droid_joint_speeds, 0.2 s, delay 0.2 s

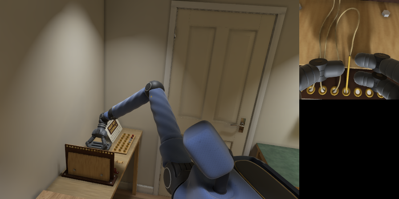R joints 6 118 -63 81 13 75 -31, 424 -889 189, 30 66 -69, -91 42 0, 14, tips 0 -18 159, 15 17 160, -15 19 160. Torso joints 646. Base. Camera 442 474 1073, -26 -91 -33, -97 25 7

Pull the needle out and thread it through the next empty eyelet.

[-0.03, 0.01, -0.01, 0.00, 0.01, -0.04, -0.03, 0.91, 0.000, 0.000, 0.000, 0.000, 0.000, 0.000, 0.000, 0.000, 0.000, 0.000, 0.000, 0.000, 0.00]
